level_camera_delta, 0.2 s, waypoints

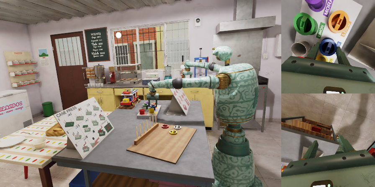R 560 335 2094, 0 100 0, 97 0 24, 69. L 88 471 1577, 0 98 20, 100 2 -9, 54. Base. Camera 1413, -1 21 98, 100 7 0

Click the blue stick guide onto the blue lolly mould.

R497501501500500500500 L500516499499501499488 B500500500
